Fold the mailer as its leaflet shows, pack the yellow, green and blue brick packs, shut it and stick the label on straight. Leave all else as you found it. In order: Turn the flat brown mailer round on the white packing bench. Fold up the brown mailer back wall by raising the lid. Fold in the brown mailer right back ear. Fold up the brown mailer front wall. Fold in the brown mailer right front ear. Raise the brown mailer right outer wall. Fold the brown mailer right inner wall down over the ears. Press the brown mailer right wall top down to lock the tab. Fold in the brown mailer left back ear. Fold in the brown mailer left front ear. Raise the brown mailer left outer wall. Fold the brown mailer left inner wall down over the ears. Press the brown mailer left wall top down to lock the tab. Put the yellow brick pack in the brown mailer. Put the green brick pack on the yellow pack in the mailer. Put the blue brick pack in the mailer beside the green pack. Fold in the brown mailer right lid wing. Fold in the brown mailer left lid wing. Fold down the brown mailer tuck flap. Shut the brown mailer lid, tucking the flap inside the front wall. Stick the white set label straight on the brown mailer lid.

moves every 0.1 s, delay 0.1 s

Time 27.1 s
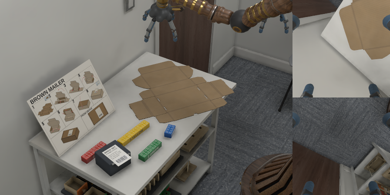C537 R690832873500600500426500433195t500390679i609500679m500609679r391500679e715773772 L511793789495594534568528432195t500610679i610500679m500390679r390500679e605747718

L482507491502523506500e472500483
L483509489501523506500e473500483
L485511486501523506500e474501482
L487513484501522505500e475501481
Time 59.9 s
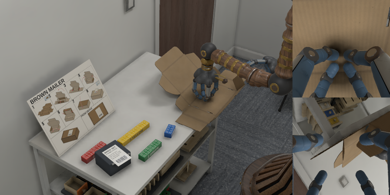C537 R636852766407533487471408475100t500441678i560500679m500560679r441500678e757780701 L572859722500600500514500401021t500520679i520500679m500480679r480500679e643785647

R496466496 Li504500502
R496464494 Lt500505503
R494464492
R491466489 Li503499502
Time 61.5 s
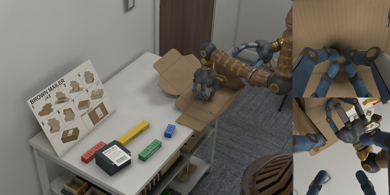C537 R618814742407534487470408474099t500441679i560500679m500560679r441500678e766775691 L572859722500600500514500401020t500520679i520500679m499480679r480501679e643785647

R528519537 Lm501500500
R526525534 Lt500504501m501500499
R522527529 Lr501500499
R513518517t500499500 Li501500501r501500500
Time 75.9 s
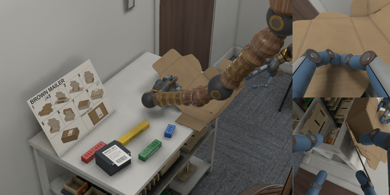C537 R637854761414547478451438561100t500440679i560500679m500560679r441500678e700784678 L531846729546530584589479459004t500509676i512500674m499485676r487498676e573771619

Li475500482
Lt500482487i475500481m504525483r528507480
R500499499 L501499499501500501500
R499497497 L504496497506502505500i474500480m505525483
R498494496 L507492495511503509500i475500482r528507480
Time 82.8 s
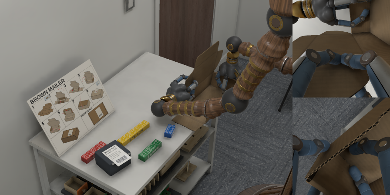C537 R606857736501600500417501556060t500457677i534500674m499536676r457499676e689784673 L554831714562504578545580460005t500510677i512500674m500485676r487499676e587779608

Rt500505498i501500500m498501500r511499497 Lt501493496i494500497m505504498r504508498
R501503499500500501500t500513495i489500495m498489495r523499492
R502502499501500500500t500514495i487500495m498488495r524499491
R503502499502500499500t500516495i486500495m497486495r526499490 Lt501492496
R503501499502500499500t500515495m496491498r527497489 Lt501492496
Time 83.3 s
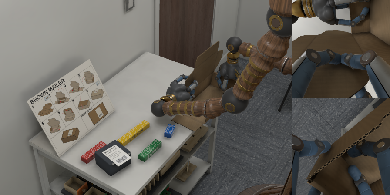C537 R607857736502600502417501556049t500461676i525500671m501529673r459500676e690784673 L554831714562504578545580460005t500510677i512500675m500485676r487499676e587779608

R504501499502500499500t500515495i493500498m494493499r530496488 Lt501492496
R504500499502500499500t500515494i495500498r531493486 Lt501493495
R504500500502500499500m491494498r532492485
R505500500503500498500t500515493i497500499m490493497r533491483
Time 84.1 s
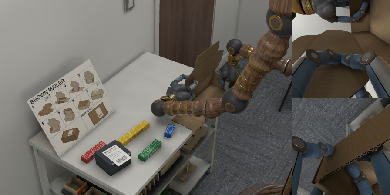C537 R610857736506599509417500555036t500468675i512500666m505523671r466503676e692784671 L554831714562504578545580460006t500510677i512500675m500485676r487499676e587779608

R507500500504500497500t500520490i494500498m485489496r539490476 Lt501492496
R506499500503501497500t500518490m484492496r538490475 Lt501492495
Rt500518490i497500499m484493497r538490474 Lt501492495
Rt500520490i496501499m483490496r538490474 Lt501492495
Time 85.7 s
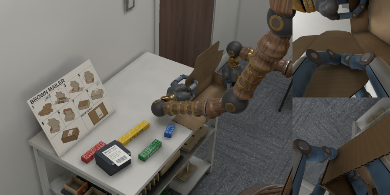C537 R613858736511598513417502556018t500477673i500500659m498514671r475502673e692784670 L554831714562504578545580460005t500510677i512500675m500485676r487499676e587779608

R500500500500500500500 Lt501492495
Lt501492495
Rt499522486i500501500m492495497r540485468 Lt501492495
Lt501492495
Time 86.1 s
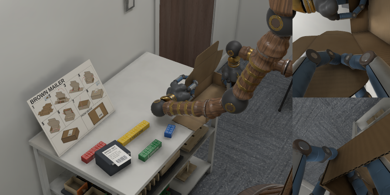C537 R613858737512598513418503556018t500477673i500500659m498514671r476502673e692784671 L554831714562504578546580460005t500510677i512500675m499485676r487499676e587779608

Rt499522486r539485469 Lt501492495
R501499499500500500500t499522486r538484470 Lt501492495
Rt499522486m491496498 Lt501492495
Rt499522486r539484468 Lt501492495
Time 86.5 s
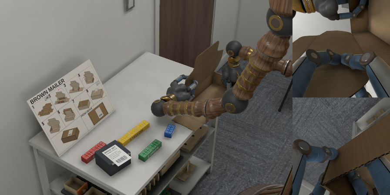C537 R613858737512598512418503557017t500478672i501501660m499515671r477498673e692784671 L554831714562504578546580460005t500510677i512500675m500485676r487499676e587779608

Rt499521486i499500499m490495497r539489468 Lt501492495
R501499499500500500500t499521486r538489469 Lt500493495i495500496
Rt498521486i499499499
Rt498521487i499499500 Li495500497
Rt498521486r538490469
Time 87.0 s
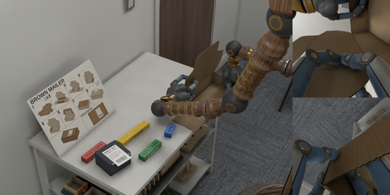C537 R613858737513598512418504557017t500478673i500501659m499515671r477498673e692784671 L554831714562504578546580460006t500510677i512500674m500485676r487499676e587779608

Rt499518489m493496498r534492474
Rt499508496m496498500r515497492
Rt500499500i500500499m500501500r500499500 Lt501492496i494500497
Rt500499500i501500500r499499500 Lt501492496
Rt500499499i502500500m500502499r499499499 Lt501492495
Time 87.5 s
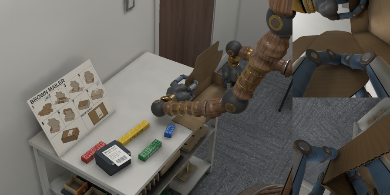C537 R613858736513598512418504557021t500476673i500501659m500516671r474499674e692784671 L554831714562504578546580460005t500510677i512500675m500485676r487499676e587779608

Rt500499499i503500501m499503500r499499499 Lt501492495
Rt500497499i505500501m499505500r498499499 Lt501492495
Rm499505501r498499500 Lt501492495
Rr498499500 Lt501492495
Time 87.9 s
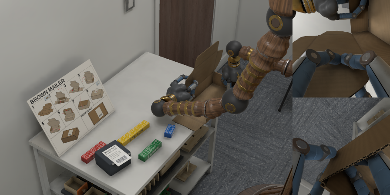C537 R613858737512598512418503557028t500472673i505501660m500520671r472498674e692784671 L554831714562504578545580460005t500510677i512500675m500485676r487499676e587779608

Rt500501500m499503501r499500500 Lt501492495
Rt500502500r501500500 Lt501492495
R499500500500500502500t500502500m499501501 Lt501492495
R497500499499499503500 Lt501492495
R497498499498499503500m500499500 Lt501492495
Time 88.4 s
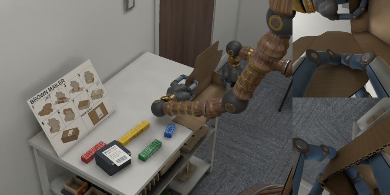C537 R613858737511599512418502557029t500474673i506501660m499522672r471498674e692784671 L554831714562504578545580460005t500510677i512500675m500485676r487499676e587779608

R497495499498499503500t500501500 Lt501492495
R497487500495500505500r503501499 Lt501492495
R497478500492500507500t500502499r504502498 Lt501492495
R498469501493500506500r505502497 Lt501493495
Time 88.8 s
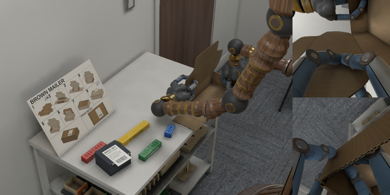C537 R612855736505600506417501556029t500473674i506501660m499522672r469497675e693784671 L554831714562504578546580460005t500510677i512500675m500485676r487499676e587779608

R498462501495500504500t500492504i518499514m501511506r497504502 Lt501493496r504508498
R496463505497501502500t500498502i518499515m501501502r507503498 Lt501493496
R493469511499502500500t500508497i505499507m501489495r519502492 Lt501492496
R492484516500503500500t500517492i489500495m500479489r525499488 Lt501492495
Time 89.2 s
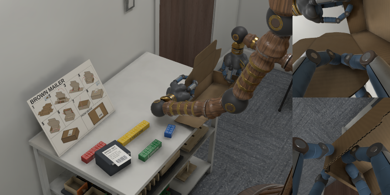C537 R610840738500600500417500556039t500467677i521500673m500526675r466500677e690784673 L554831714562504579546580460006t500510677i511499674m499485676r487499676e587779608

R491497518500504500500t500512495i490500495m500488494r518498492 Lt501492495
R494505512t500505499i498500500m500500502r511498496 Lt501493495
R497505504t500500501i507501505m500509506r504495499 Lt501493496
R499505499t500498501i510501506m500512507r501495500 Lt501492496
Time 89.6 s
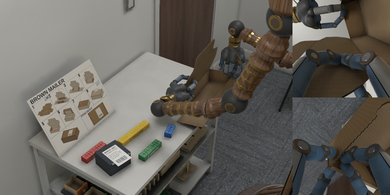C537 R608840744500600500420501560019t500473675i513499670m500512670r472501676e686783677 L553831714562504579546580460006t500510677i512500675m499485676r486499676e587779607

R499505498t500498501i510500505m500511505r498496501 Lt501492495
R499504499t500498500i508500503r497499501 Lt501492495
Rt500499501i506500502m500505502r496501501 Lt501492495
Ri504500502m500504503r499501501 Lt501492495
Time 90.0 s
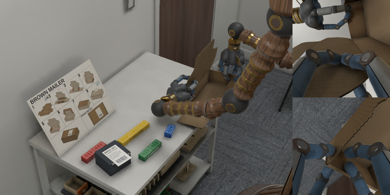C537 R608842744500600500420500560036t500468677i524500676m500524675r468498678e686783676 L554831714562504579546580460006t500510677i512500675m499485676r487499676e587779607

Rm499504502 Lt501492495m506505497
Rt500501500i502500501r501500500
hold
Rt500500499m500501501r500501500
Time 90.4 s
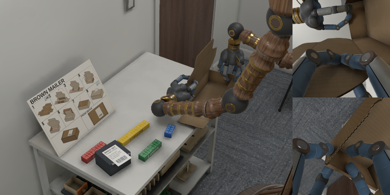C537 R607842744500600500420500560041t500467679i527500678m500528678r466499679e686783676 L554831714562504579546580460006t500510677i512499675m499485676r487499676e587779607

R500501499i501500501m500501501
R500503499t500501500
Rt500501500
hold
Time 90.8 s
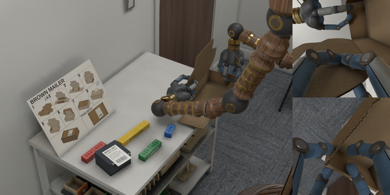C537 R607843744500600500420500560044t500466679i529500679m500529679r465499679e686783676 L554831714562504579546580460006t500510677i512499675m499485676r486499676e587779607

hold
R500501500
R500503500
hold
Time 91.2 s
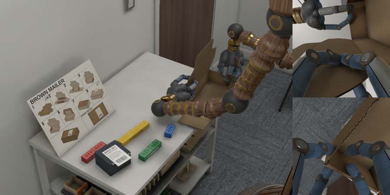C537 R607844744500600500420500560044t500466679i529500679m500529679r465499679e686783676 L554831714562504579546580460006t500510677i512500675m499485676r486499676e587779607

R500500499m500501500
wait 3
R500501499
R501503499
hold
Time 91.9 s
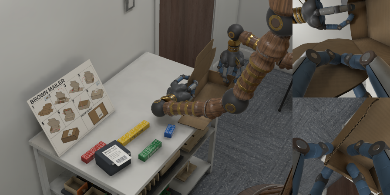C537 R607845744500600500420500560045t500465679i529500679m500530679r464499679e687783676 L554831714562504579546580460006t500510677i512500675m499485676r486499676e587779607

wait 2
Rt500501500r501500500
Rt500499500r501500500
Ri501500500m500501500r499500500
Rt500498500i502500500m500502500r498500500
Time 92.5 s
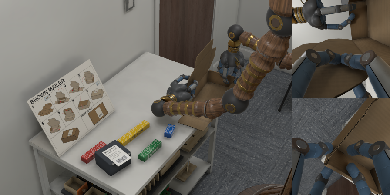C537 R607845744500600500420500560046t500464679i529500679m500530679r464499680e687783676 L554831714562504579546580460006t500510677i512500675m499485676r486499676e587779607

Rt500498500i503500500m500503500r497500500
Rt500498500i504500500m500504500r497500500
Rt500497499i504500500m500504500
Rt500497499
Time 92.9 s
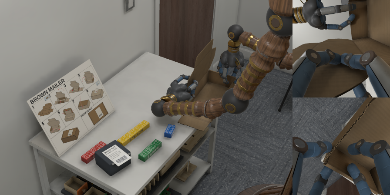C537 R607845744500600500420500560053t500461679i532500679m500533679r461499680e687783676 L554831714562504579546580460006t500510677i512500675m499485676r486499676e587779607

hold
hold
R500495500t500502500i505500500m500503500
R500488500t500503500r501501499
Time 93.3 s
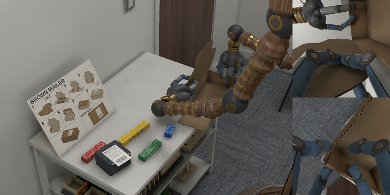C537 R607845744500600500420500560057t500458679i534500679m500535679r460499680e687783676 L554831714562504579546580460006t500510677i512500675m499485676r486499676e587779607

R501482500m500503500
R501480500
R501485500t500501500
R500493499
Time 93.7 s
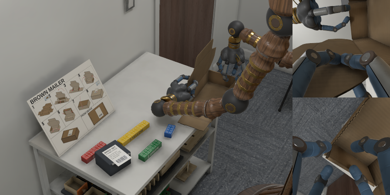C537 R607838744500600500420500560058t500461679i539500679m500538679r461500679e686783677 L554831714562504579546580460006t500510677i512500675m499485676r486499676e587779607

R498498504500498500500t500504500i496500500m500496500r504500500
R495500511500495500500t500507497i489500496m500489496r511500496
R493500517500492500500t500501500i498500500m500499500r502500500
R493500518500491500500t500504499i494500498m500494498r506500498
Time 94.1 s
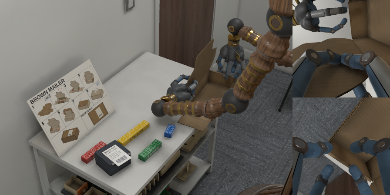C537 R606837747500600500417500555046t500466677i532500677m500532677r468500677e682782680 L554831714562504579546580460006t500510677i512499675m499485676r486499676e587779607

R495499514500493500500t500513495i482500492m500482492r518500492
R498499506t500501500i498500500m500499500r502500500
Rt500495503i507500504m500507504r493500504
hold
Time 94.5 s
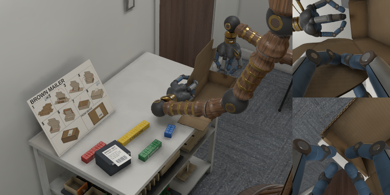C537 R604837752500600500413500548034t500471676i525500675m500525675r475500675e680781682 L554831714562504579546580460006t500510677i512499675m499485676r487499676e587779607

hold
R501505499500501500500t500499500
R501509499i501500500r499500500
R501509499
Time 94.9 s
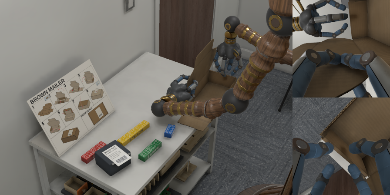C537 R604839752500600500413501549049t500465679i534500679m500534679r466500679e680781682 L554831714562504579546580460006t500510677i512499675m499485676r487499676e587779607

R501506499
R502507499
R502509499
R502508499500501500500m500502501
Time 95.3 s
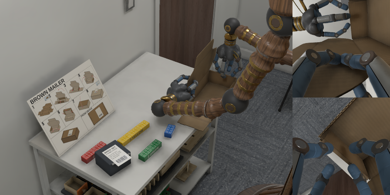C537 R603840752500600500413500549048t500466678i534500679m500534678r466500679e680781682 L554831714562504578546580460006t500510677i512500675m499485676r486499676e587779608

R502508499
Rm500502501
Rt500499501
hold
